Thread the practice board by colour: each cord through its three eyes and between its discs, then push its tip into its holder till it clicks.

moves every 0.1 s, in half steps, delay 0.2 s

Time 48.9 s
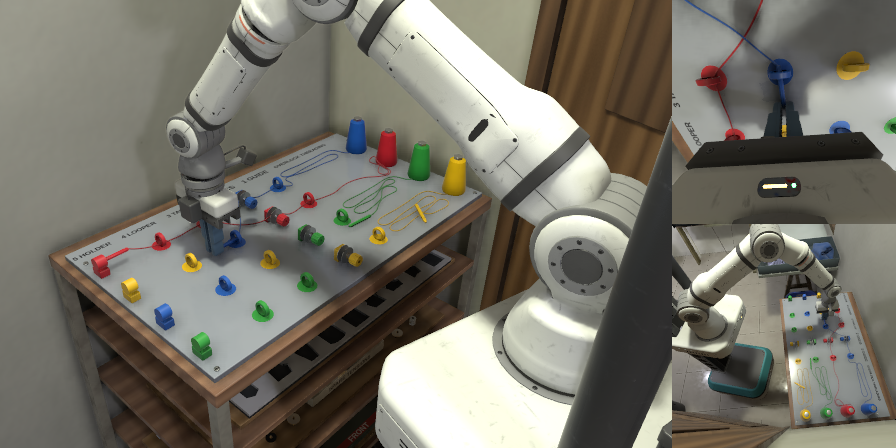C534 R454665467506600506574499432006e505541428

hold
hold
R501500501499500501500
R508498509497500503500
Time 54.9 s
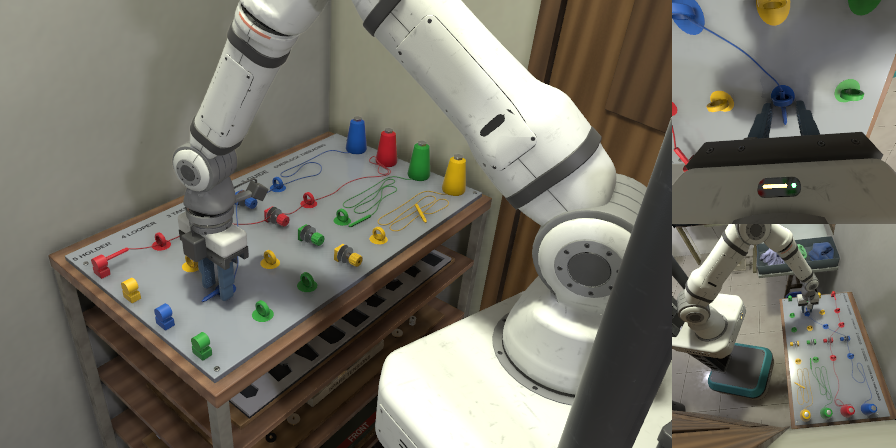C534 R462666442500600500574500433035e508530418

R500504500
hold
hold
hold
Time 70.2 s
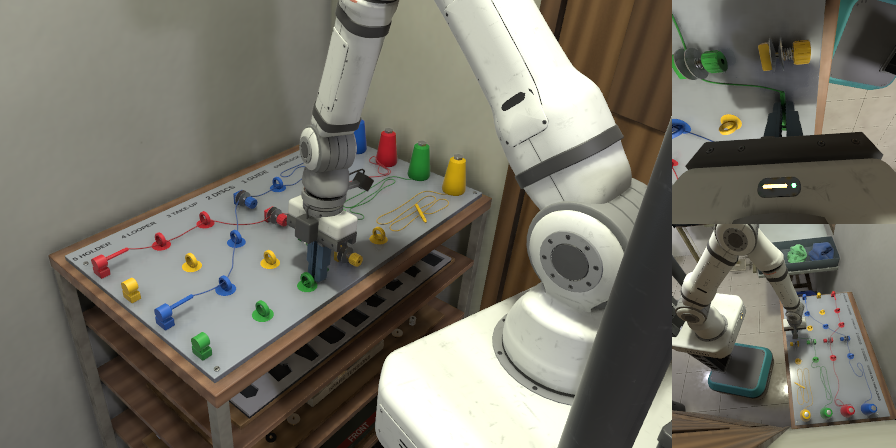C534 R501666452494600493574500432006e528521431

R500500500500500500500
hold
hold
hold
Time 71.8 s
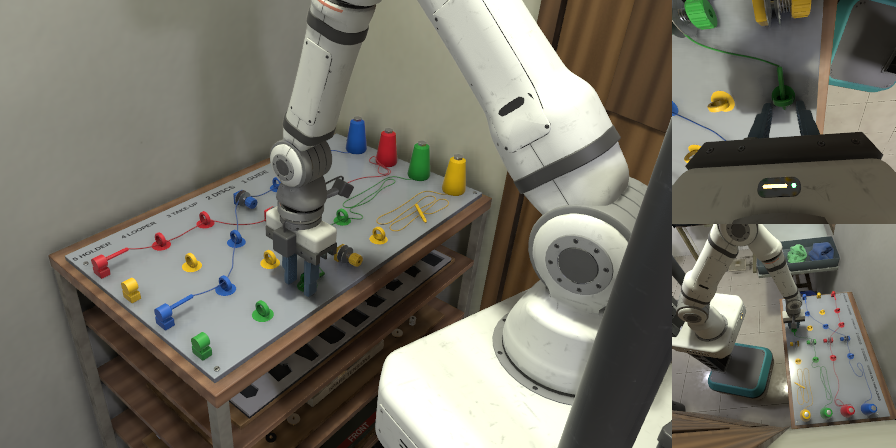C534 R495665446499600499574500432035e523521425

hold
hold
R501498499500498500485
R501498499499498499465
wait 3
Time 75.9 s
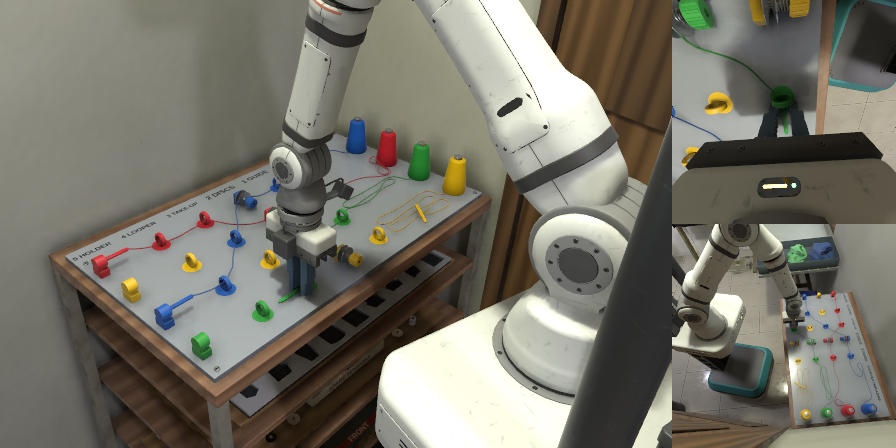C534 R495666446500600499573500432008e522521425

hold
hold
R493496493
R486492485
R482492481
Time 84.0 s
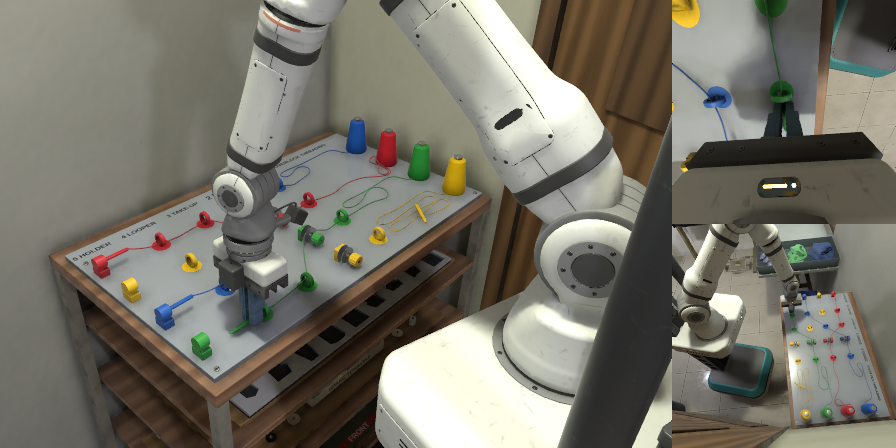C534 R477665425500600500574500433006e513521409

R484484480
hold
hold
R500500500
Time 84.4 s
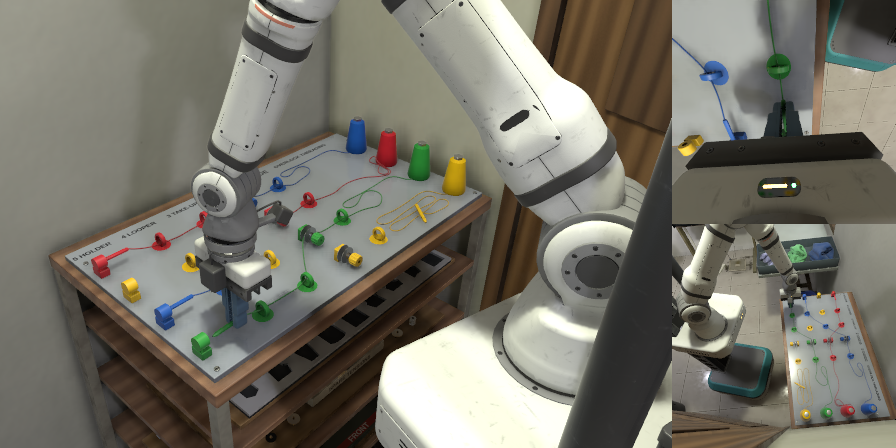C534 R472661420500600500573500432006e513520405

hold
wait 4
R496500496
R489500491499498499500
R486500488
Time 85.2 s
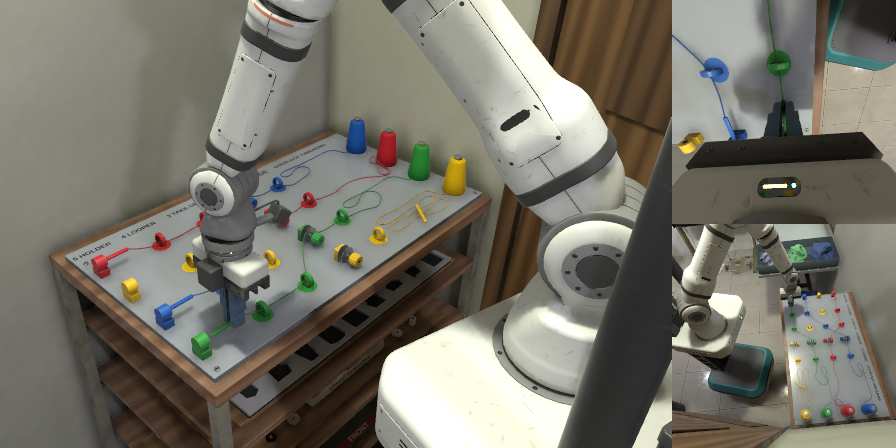C534 R472661420500600500573500432006e513520405

R488500487
R488500487
R488500487
R489500488
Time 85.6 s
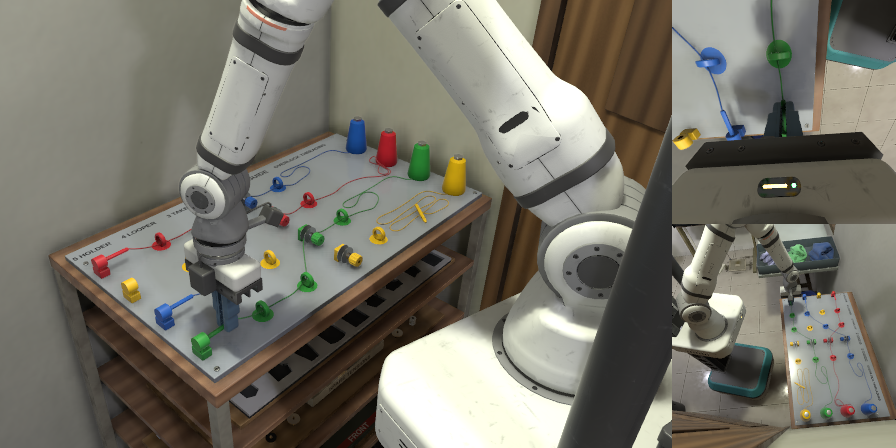C534 R470661417500600499574499433006e511521404

R491500487
R491500487
hold
R493500493
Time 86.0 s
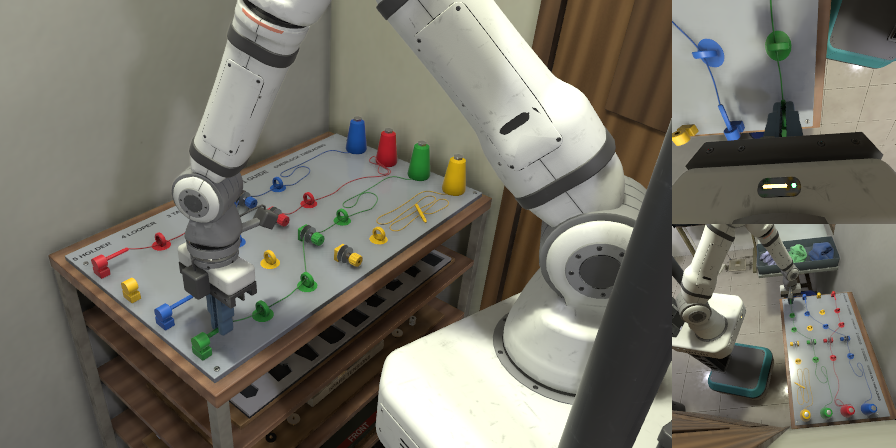C534 R469661416501600500574499433006e511521402

R496500496497500503513
hold
R499498496
hold
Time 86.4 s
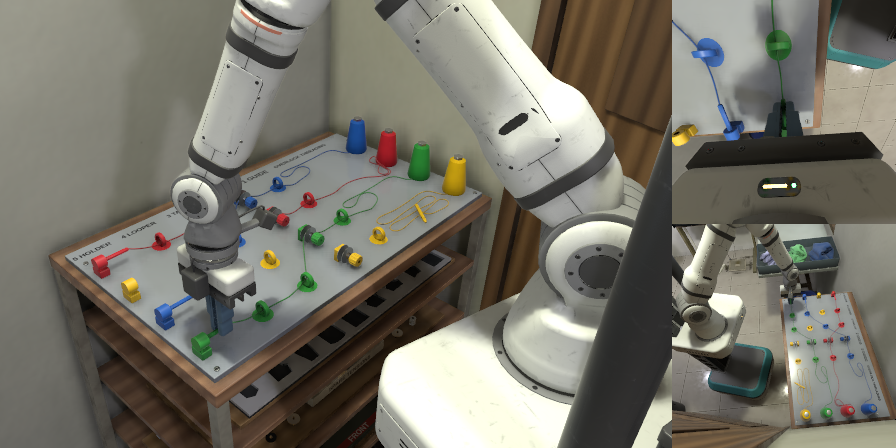C534 R468661416501600500574499433012e511521403

hold
hold
R500490500
R503480503
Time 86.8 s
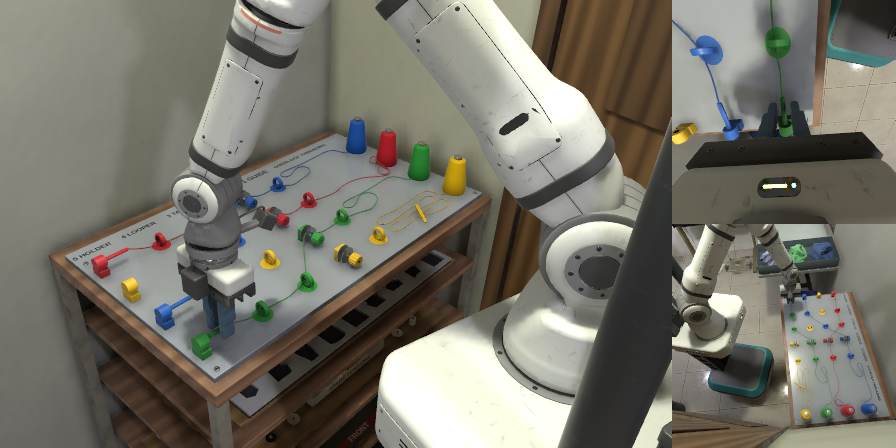C534 R468661415500600499574499433019e511521403

R516474518
R533474538500496500497
R549480561500488500497
R564490574500482500500
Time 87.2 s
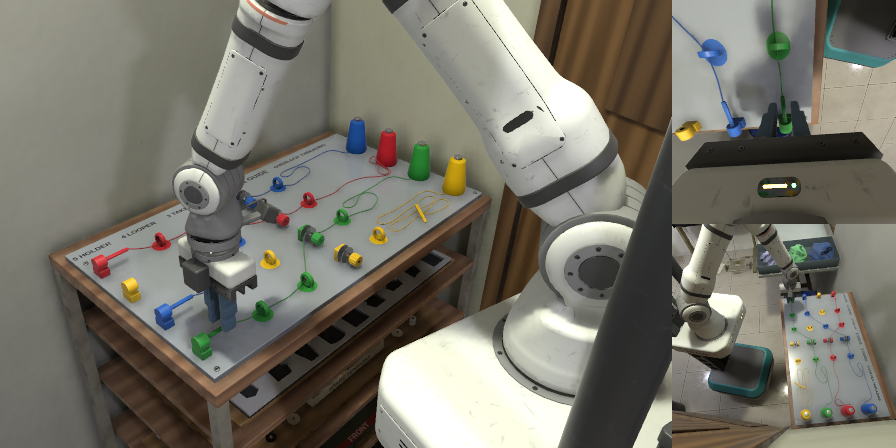C534 R470657418500600499574499433019e516517404

R568496582501478499500
R569498583501476499500
R569500583501474501500
R572500583501474501500
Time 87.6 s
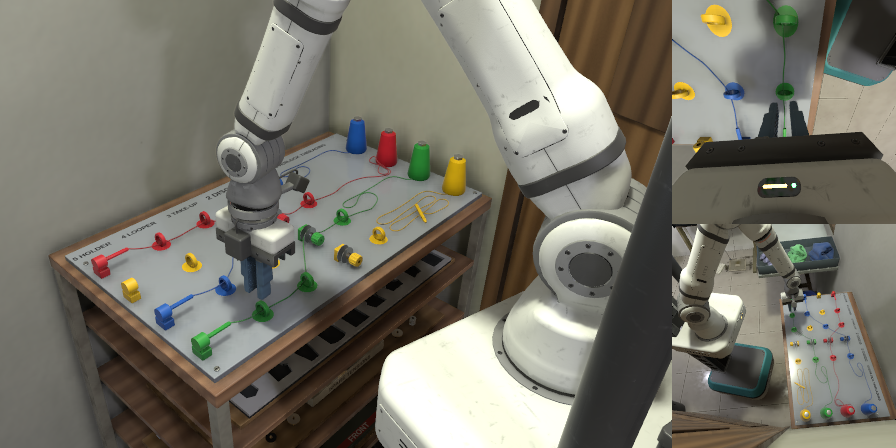C534 R484655434500600499583499444016e524515414

R572500583501476499500
R569500583501476499500
R569502583501474499500
R569502583501474499500
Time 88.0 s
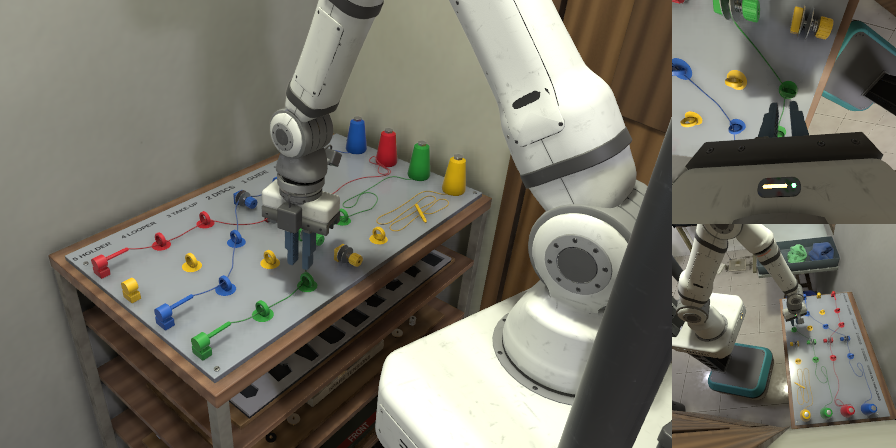C534 R499655452499600499592500460016e533515424

R569500583501474499500
R571500582501474499500
R571500582501474499500
R569502583501476499500
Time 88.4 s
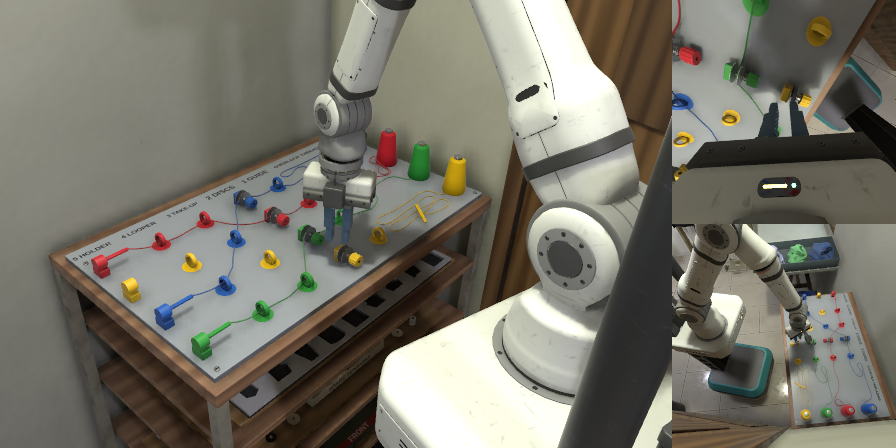C534 R514655470499600499598500479016e542516434

R569502583501476499500
R569506583500476500500
R571512582500476500500
R569516583501476499500
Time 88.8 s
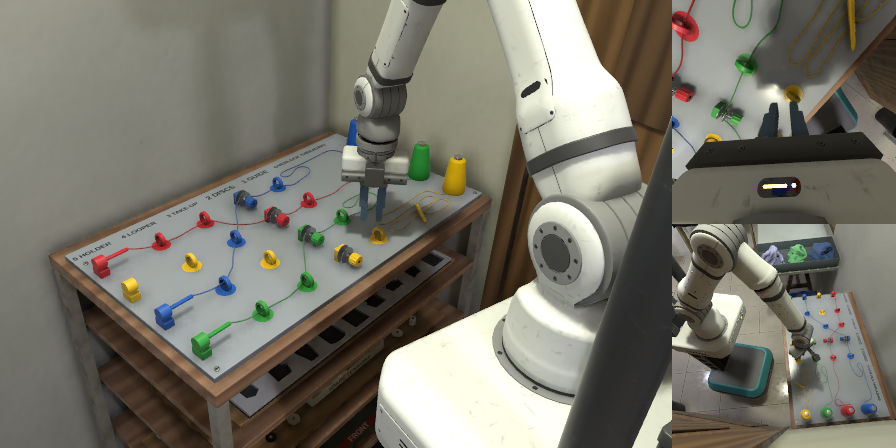C534 R528656488499600499600500497016e551520444

R568516579501476499500
R563516573501478499500
R549512555501484499500
R531508536501490499500
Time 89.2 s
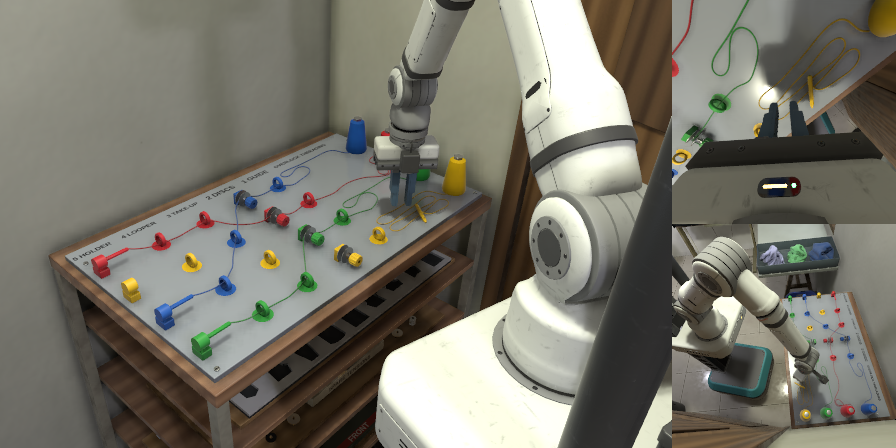C534 R543659505499600499599501515016e559527453

R514502517
hold
R500500500
hold
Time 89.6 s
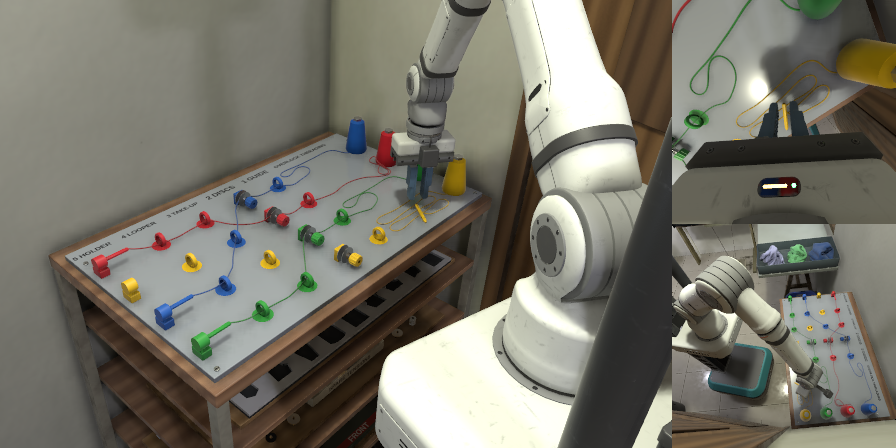C534 R549660512500600499598500522016e561529456

hold
R500512500500498500500
R499524501
R499526501
R500518500
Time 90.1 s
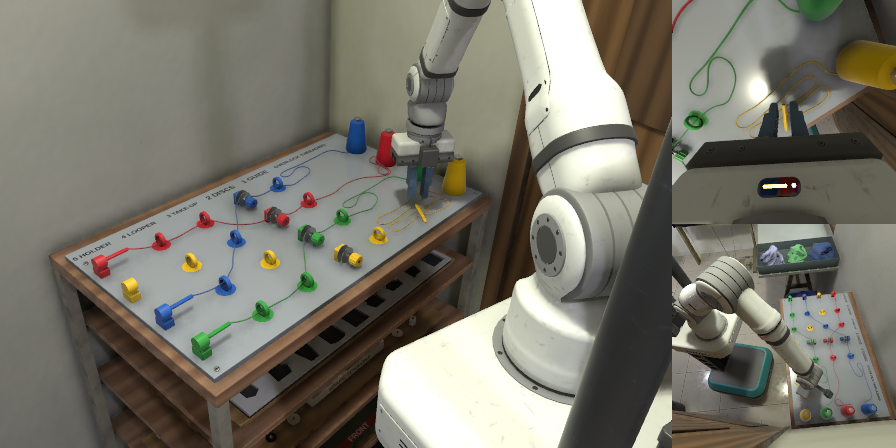C534 R549662512500600499597500522016e561531458

R499510499
hold
R500500500
R501498499500500500484
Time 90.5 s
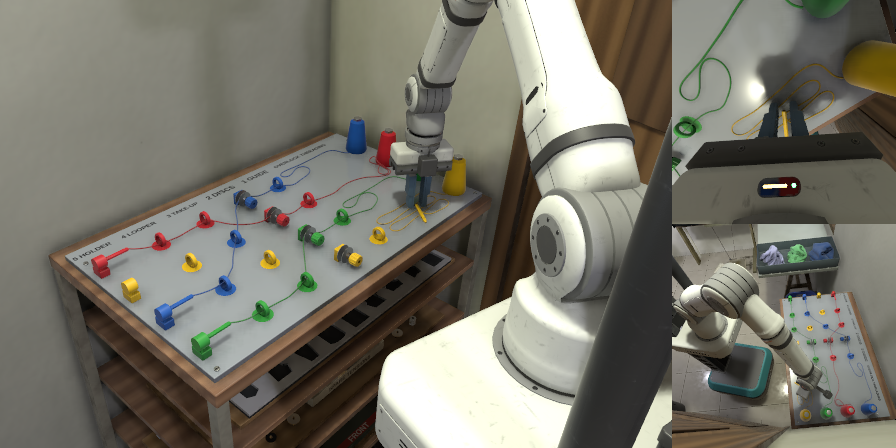C534 R549666512500600499597500522016e560533459

hold
hold
hold
R500498500
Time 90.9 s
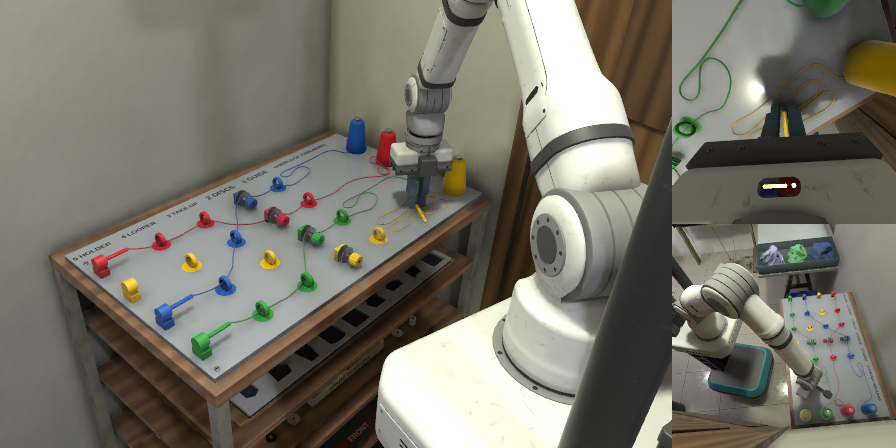C534 R549666512500600499597500522006e560532459

R499492499
R499486496
R496488493500508500500
R495494489500518500500
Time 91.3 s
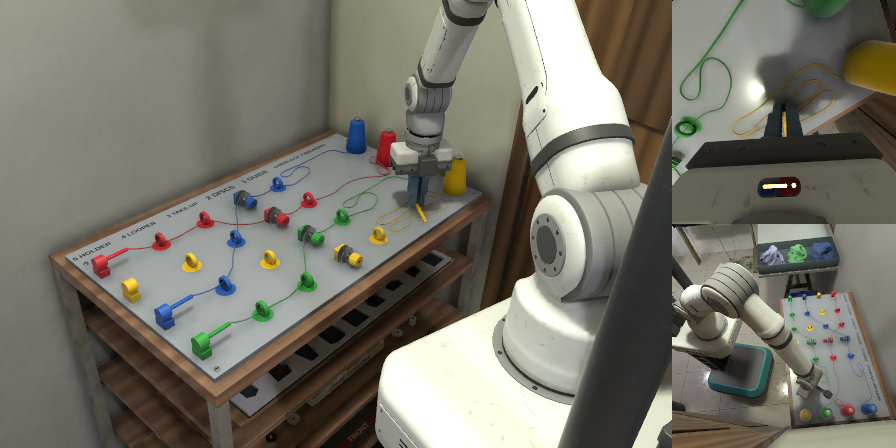C534 R548665512500600499597500522006e560531458

R492498486499528501500
R491498484499534501500
R491498481497536500500
R491498481497536500500
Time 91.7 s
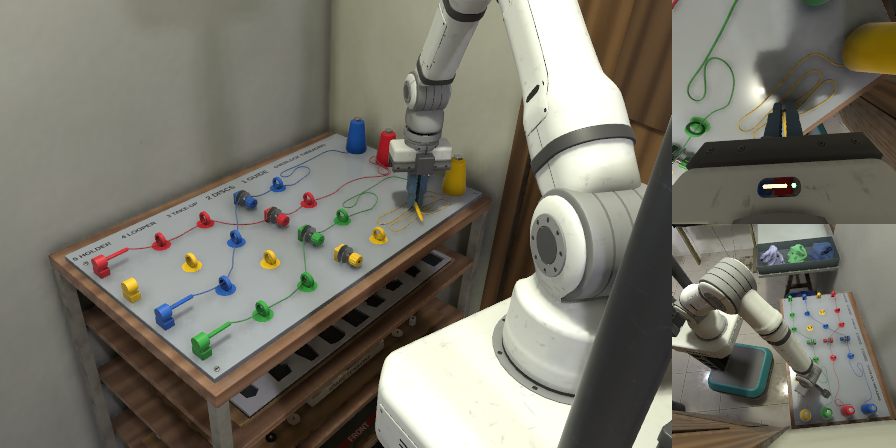C534 R547664509500600499600501507006e560530456

R491498481500536500500
R489498480500538500500
R491500478499538501500
R491502481499536501500
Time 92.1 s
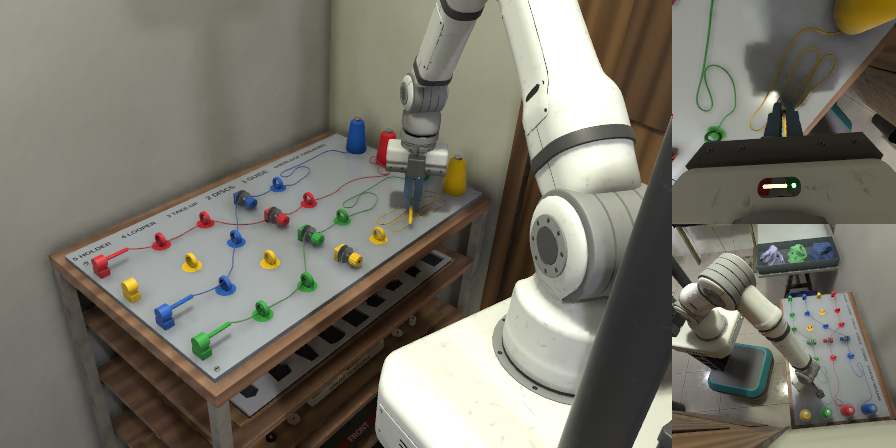C534 R545663505500600498598500479006e558528455

R489504480499536501500
R488502478497538500500
R489502480497536500500
R491504481499534501500
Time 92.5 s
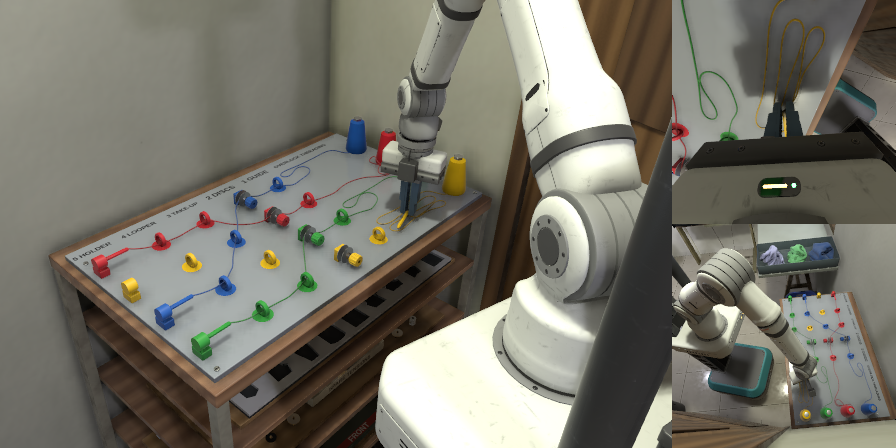C534 R543664501498600497588500453006e557527453

R493504484499526501500
R496502490500518500500
hold
hold
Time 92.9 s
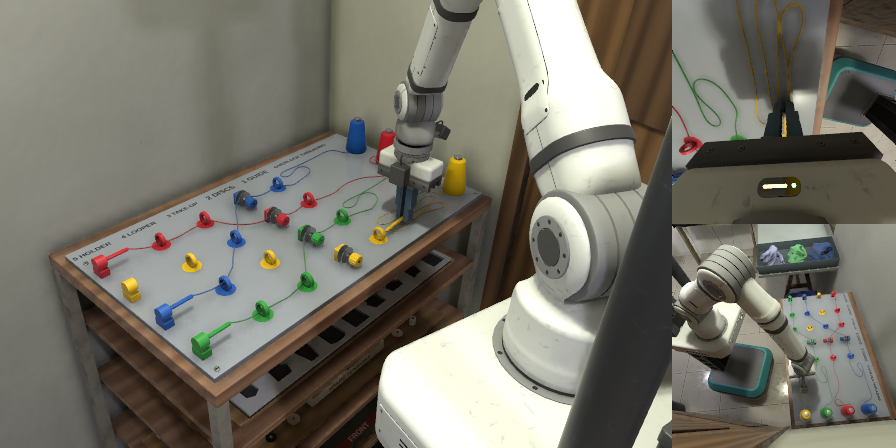C534 R541664497498600497575500434006e556527453

hold
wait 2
R490500490
R480502478501500499500
R466502463
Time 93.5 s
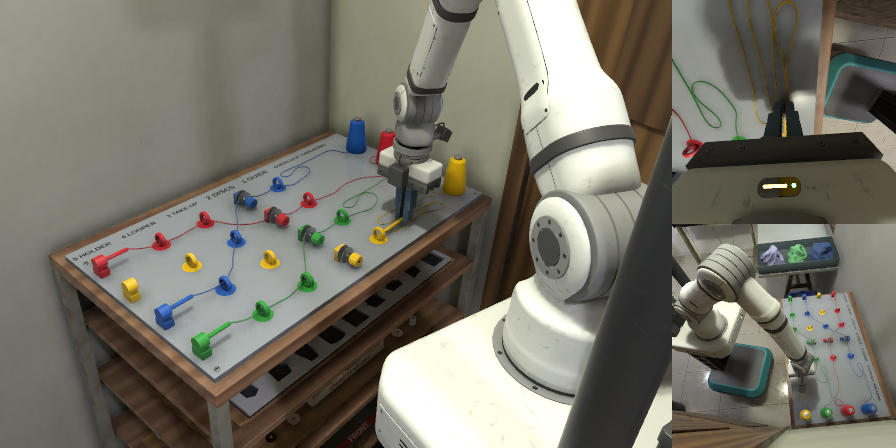C534 R541665497498600497574500433006e556526452

R459502456503500497500
R464502462
R474502472503500500500
R488502484
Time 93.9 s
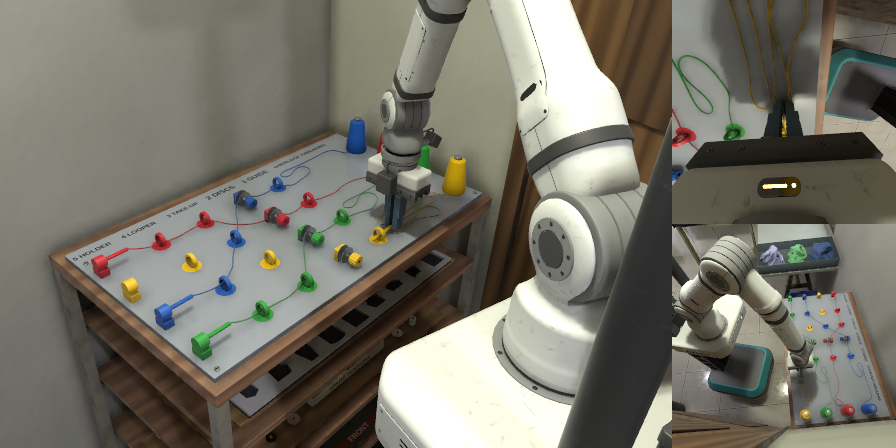C534 R534665489500600499574499433006e550525449

R495500491500500500529
hold
hold
hold
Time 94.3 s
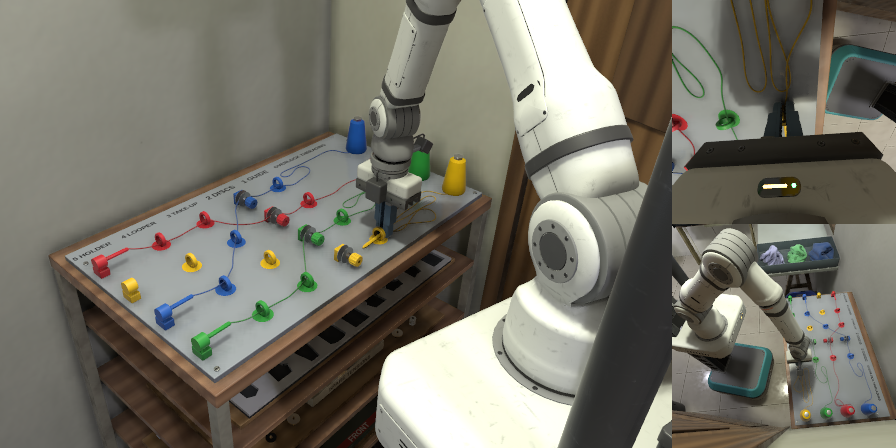C534 R531665486499600500574500433012e548524447

R500500500
hold
R499500499
R490500490
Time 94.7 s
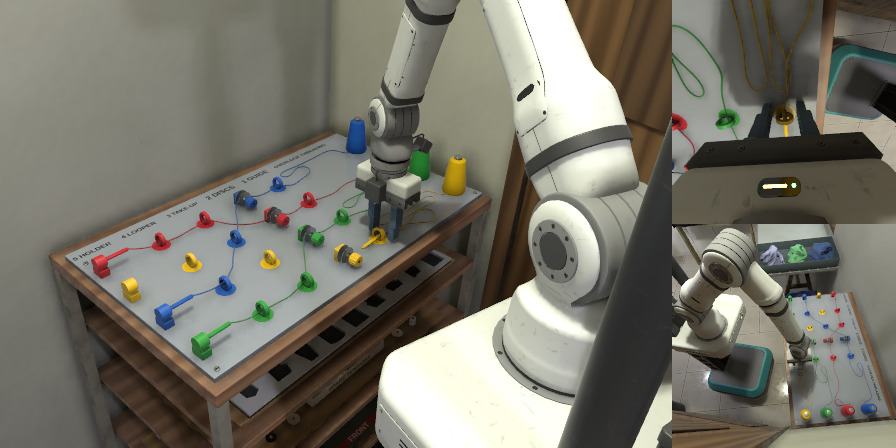C534 R531665486499600499574500433035e548524448

R481500480
R477498475
R481498477
R488500487
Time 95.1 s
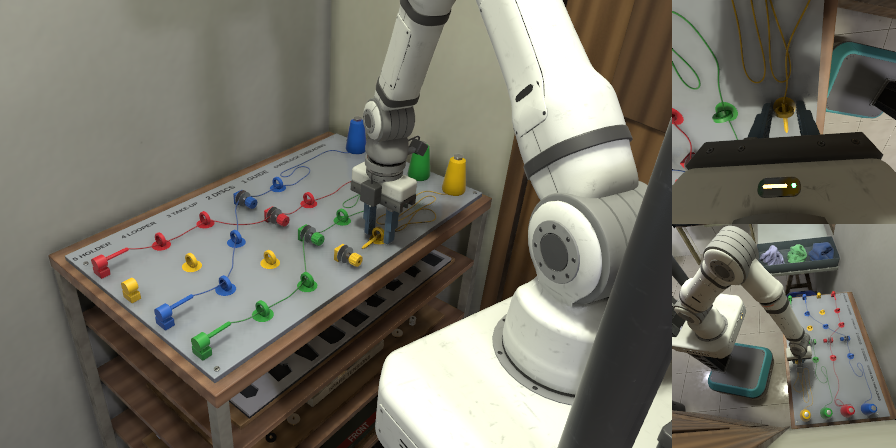C534 R528665482500600499574500433035e546524446

R496500496
hold
hold
hold
R500502500500500500485
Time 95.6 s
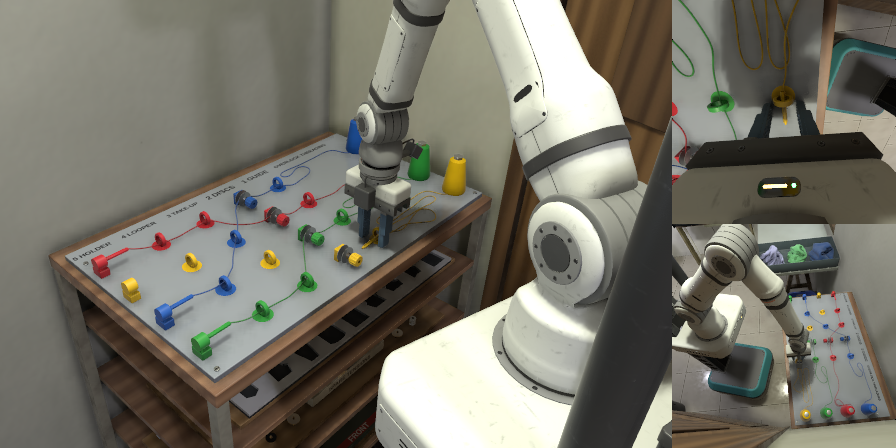C534 R526665481500600499574500433035e545523445

R500506500500500500465
hold
hold
hold
hold
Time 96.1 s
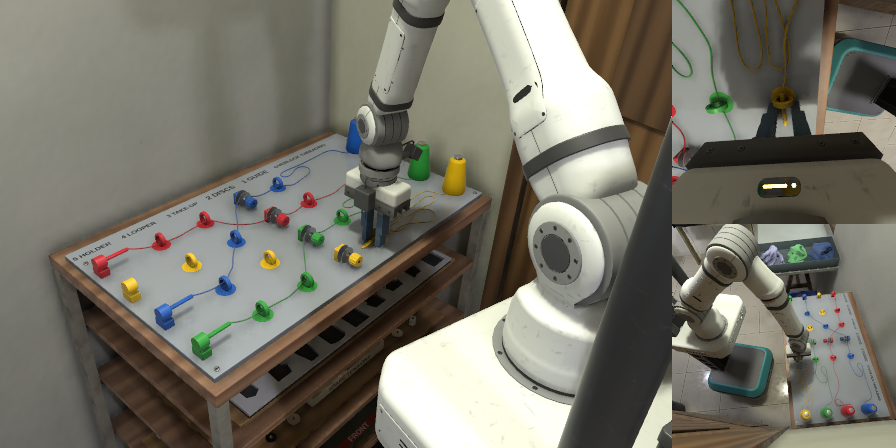C534 R526666481500600499574500433011e545524446

hold
R499498496
R491494487
R481488480
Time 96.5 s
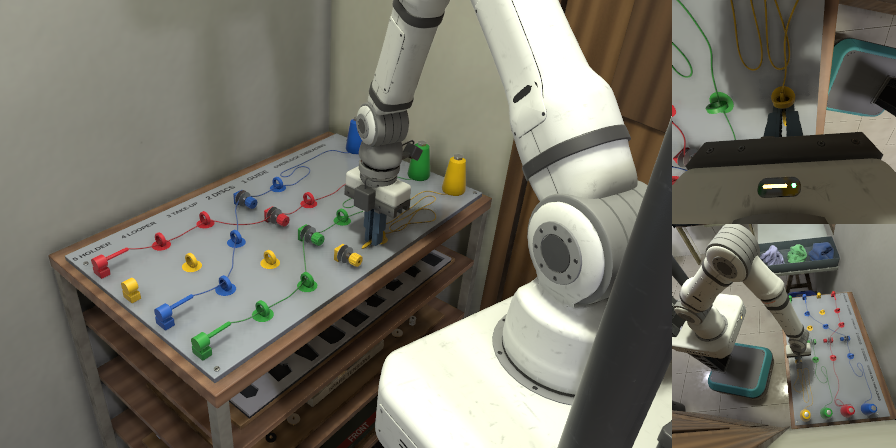C534 R526666481500600499574500433006e545524445

R478474477497500503500
R480464475493500507500
R473464468491500508500
R460472458491500508500
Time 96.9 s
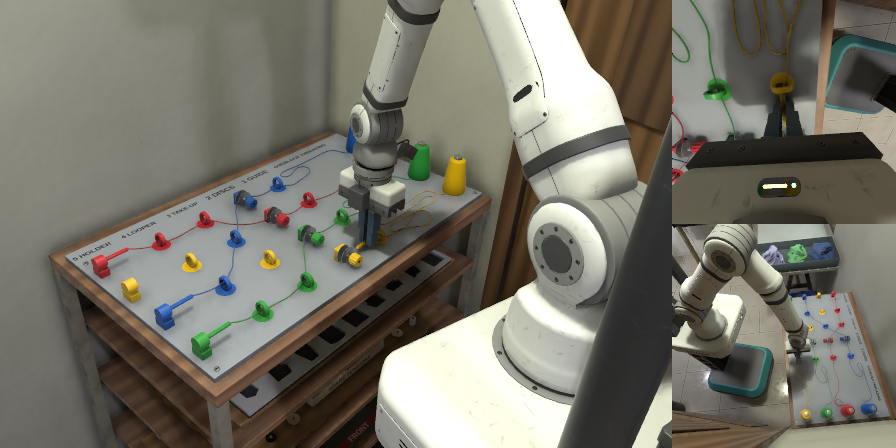C534 R523662476498600498574500433006e544520441

R456484453
R458496452
R456504453
R455512452
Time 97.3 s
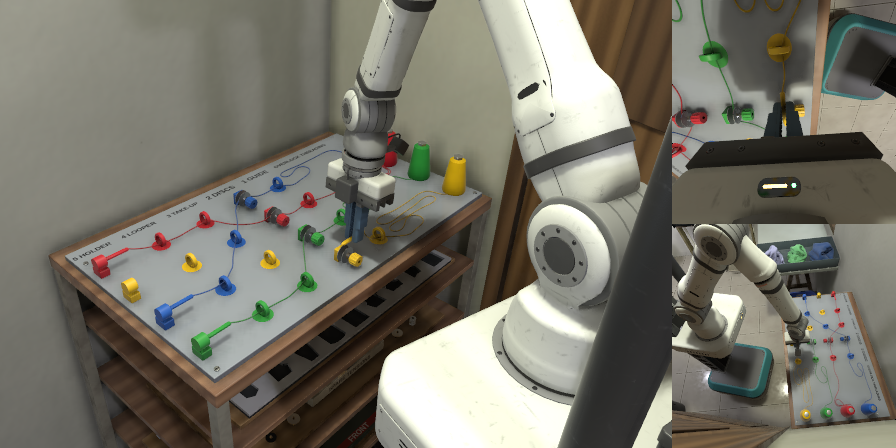C534 R515657467494600494574500433006e541517434

R462524462
R468532478499500501500
R470526500
R465512519
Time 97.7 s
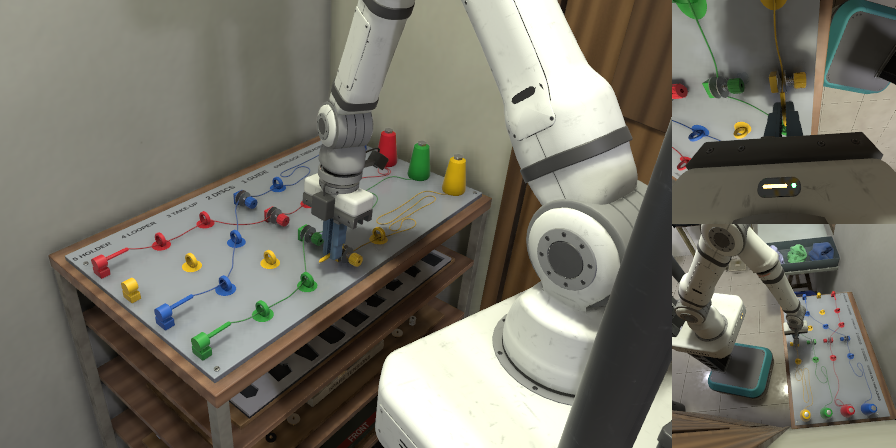C534 R506661458494600493574500433006e534519433

R461500531
R458496540
R453498544
R453502544
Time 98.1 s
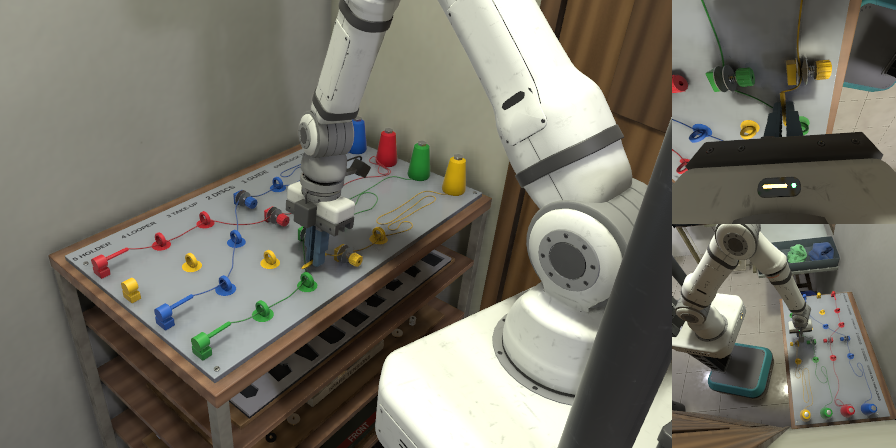C534 R498663463494600493574500433006e530523435

R463506534
R477510522
R490506510
hold
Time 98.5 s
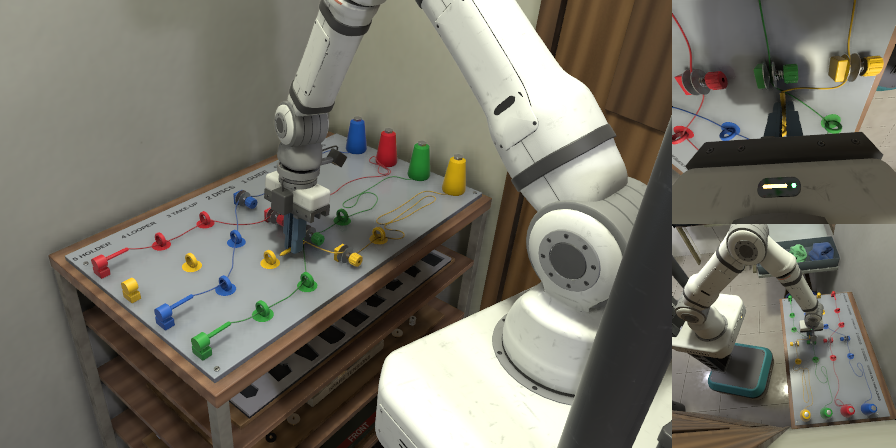C534 R489664471494600493574500433006e526528438

R500498500
hold
hold
hold
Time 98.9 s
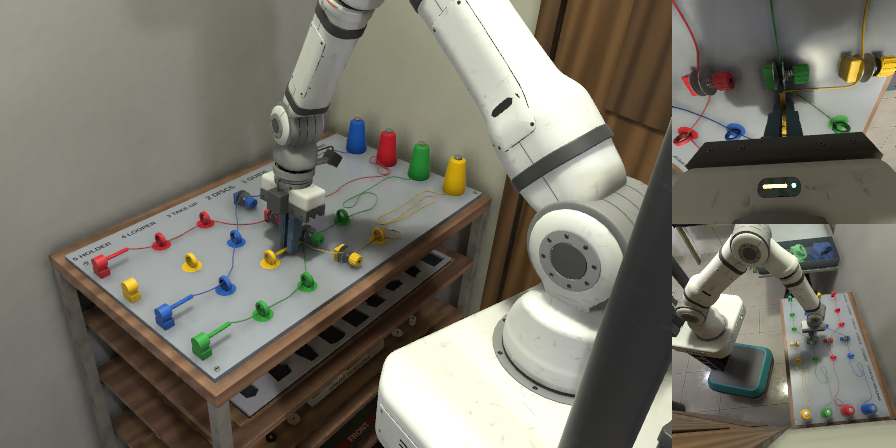C534 R488665472494600493574500433006e526529438

R490502490
R481504480
R477504475
R480502478
R486502485
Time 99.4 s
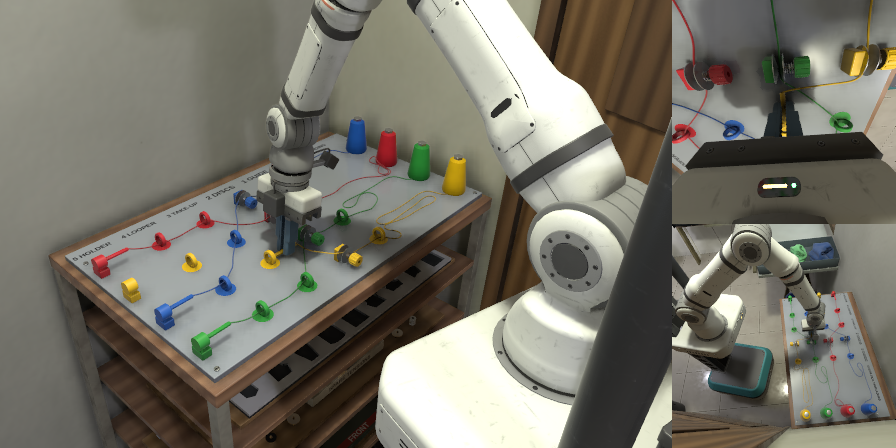C534 R486665469494600493574500433006e524529437

R493500490500500500529
hold
hold
hold
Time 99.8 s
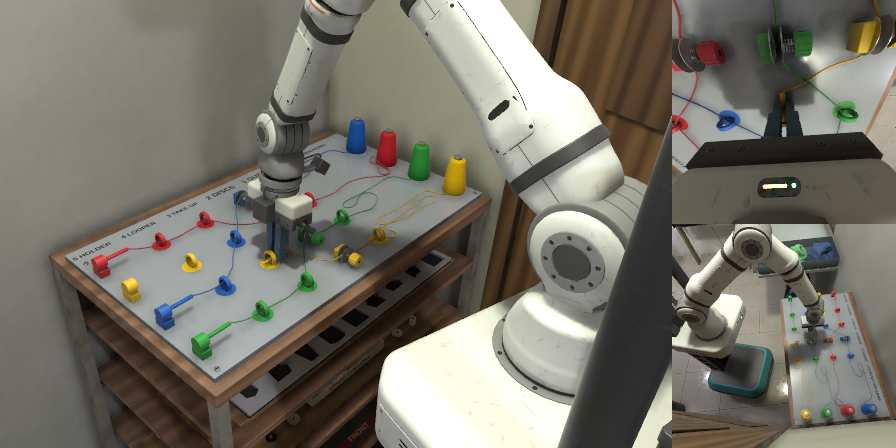C534 R483666466494600493574500433006e522529435

hold
R500500500
hold
hold
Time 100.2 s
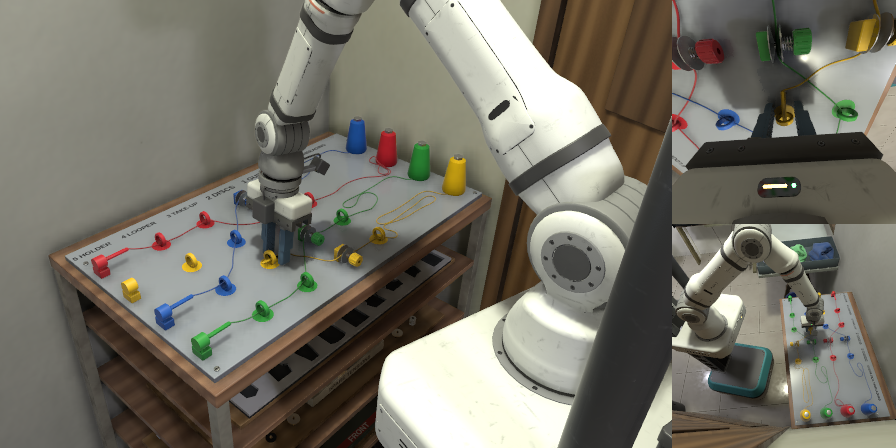C534 R483666466494600493574500433035e522529435

hold
hold
R490500490503500497500
R481498480507500493500
R477498475509500492500
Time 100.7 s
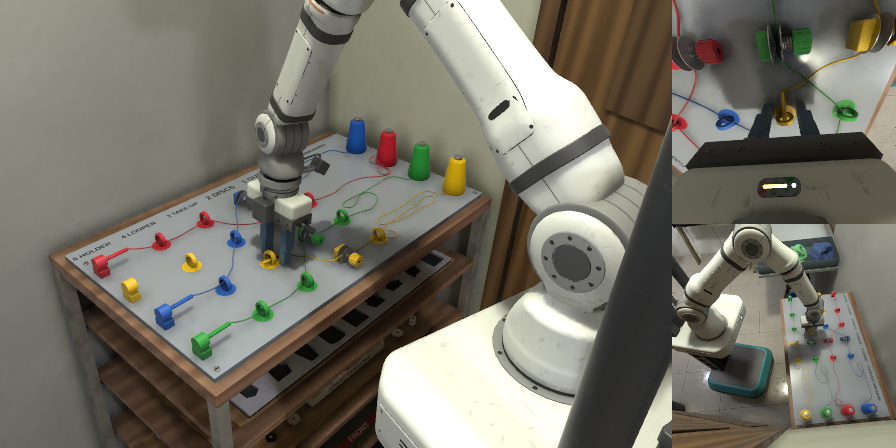C534 R483666465495600494574500433035e522529435

R480498475507500493500
R488500484504500496500
hold
hold
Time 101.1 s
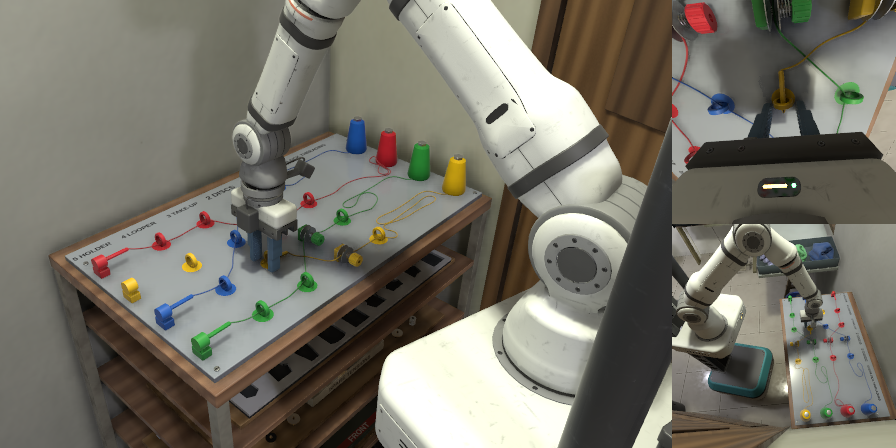C534 R479666461500600499574500433035e518529430

R501498501
hold
hold
R500500500
hold
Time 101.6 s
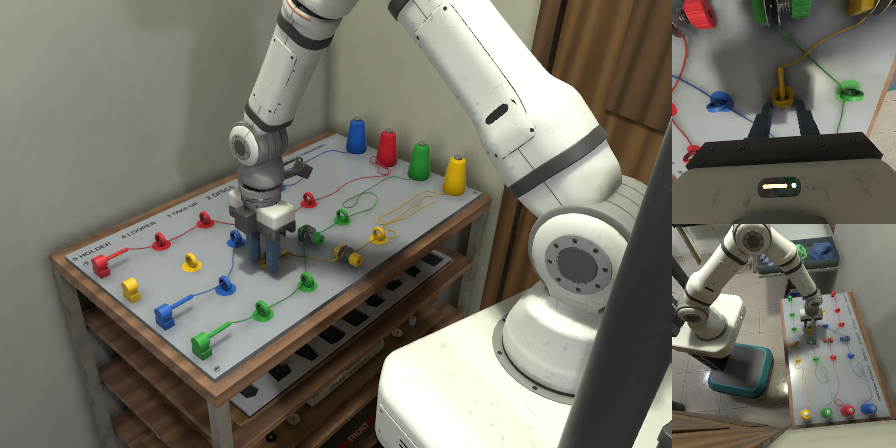C534 R479666461500600499574500433035e518529430

R500500500500500500485
R500498500500502500500
R500498500500502500465
R500498500
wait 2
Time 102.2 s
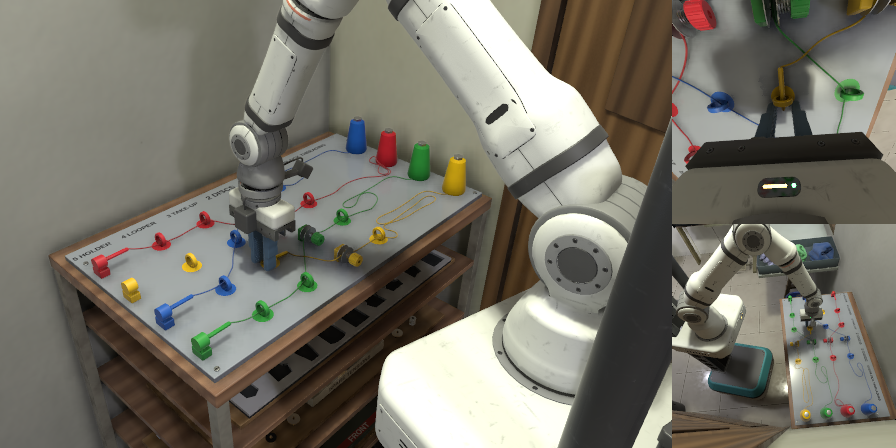C534 R479665461500600499573500432013e518528430

hold
hold
R499500499501500499500
R490498490503500497500
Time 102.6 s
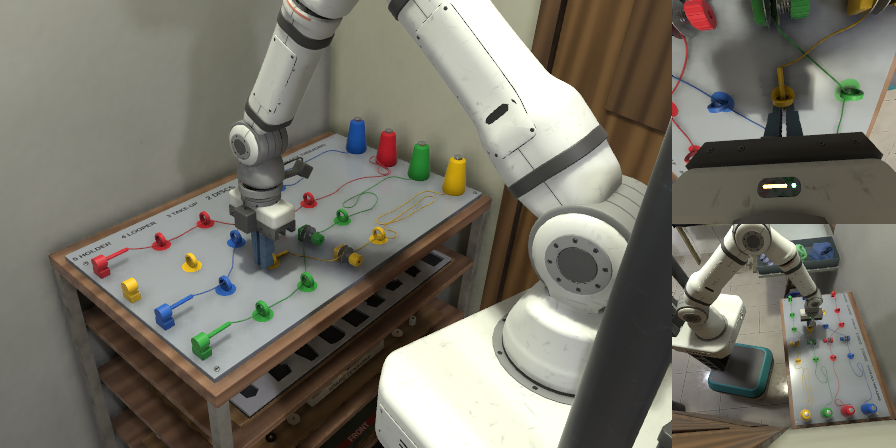C534 R479665461500600499573500432006e518528430

R481498480504500496500
R466498463507500493500
R455502452510500490500
R460504458
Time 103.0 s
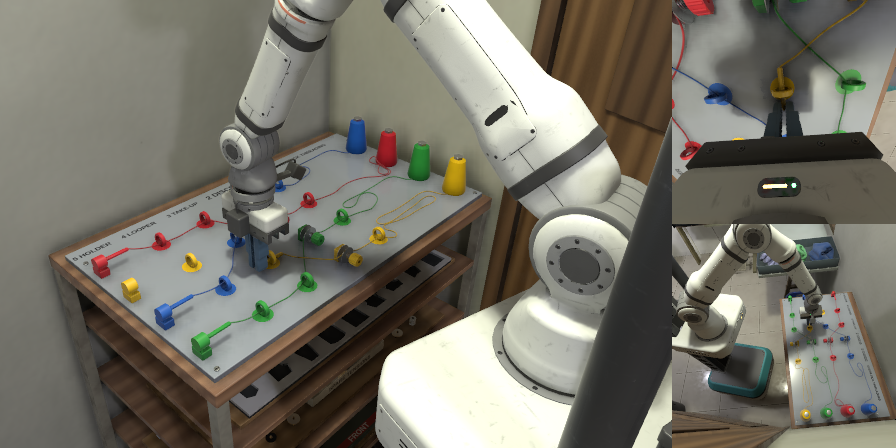C534 R475665456503600503573500432006e514529426

R474506472501498499511
R488504490
R494502497500500500500
R499500499
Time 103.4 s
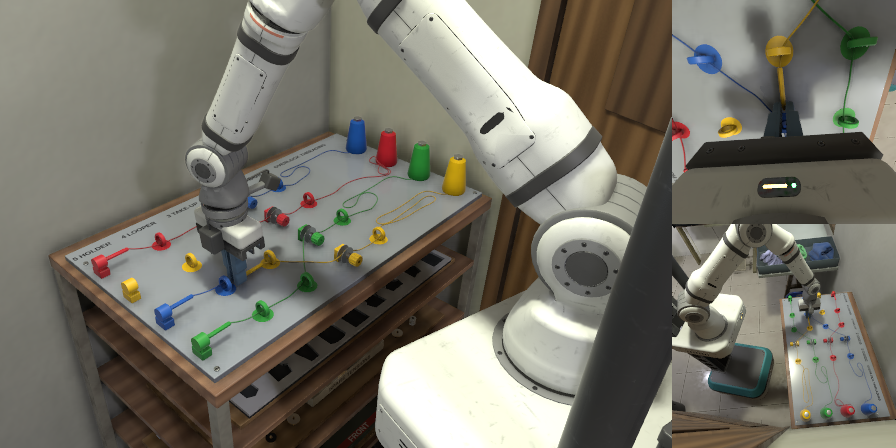C534 R468666450506600506574500433008e509530421

R501498501
R508496509497500503500
R518494519494500505500
R533494535491500508500
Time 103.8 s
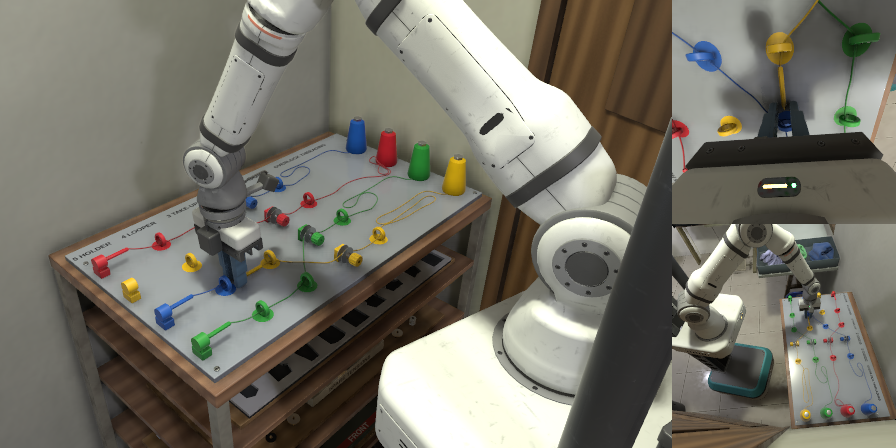C534 R469666451505600505574500433017e510530422

R544496547491500508500
R538500541494500505500
R526502528
R512500513
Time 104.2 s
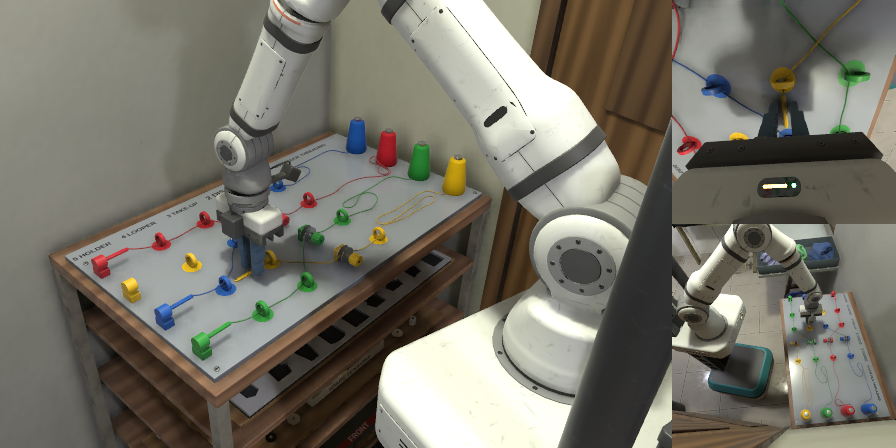C534 R476665459500600500574500433017e516529428

hold
hold
hold
hold
R501504499
